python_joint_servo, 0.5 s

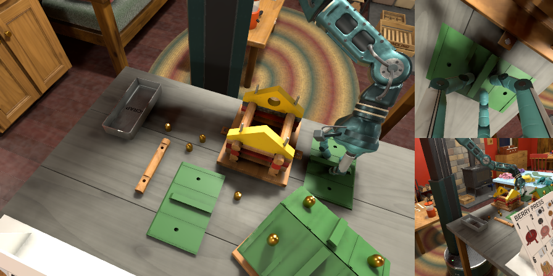R joints -34 33 41 -43 -58 -100, 526 216 22, 3 -1 -100, -89 46 -3, 32, tips 0 -29 152, 19 11 150, -19 11 150. Torso joints 790. Base. Camera 818 -150 590, -56 8 -82, 10 99 2
arm.servo_j([-0.588, 0.568, 0.712, -0.751, -1.021, -1.753])
arm.gripper.move(0.032)
arm.move_thumb(0.000, -0.029, 0.152)
arm.move_index(0.019, 0.011, 0.150)
arm.move_middle(-0.019, 0.011, 0.150)
torso.move(0.790)
base.move(0.000, 0.000, 0.000)

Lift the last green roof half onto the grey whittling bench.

arm.servo_j([-0.586, 0.549, 0.779, -0.730, -1.056, -1.794])
arm.gripper.move(0.048)
arm.move_thumb(0.000, -0.032, 0.152)
arm.move_index(0.028, 0.016, 0.152)
arm.move_middle(-0.029, 0.017, 0.153)
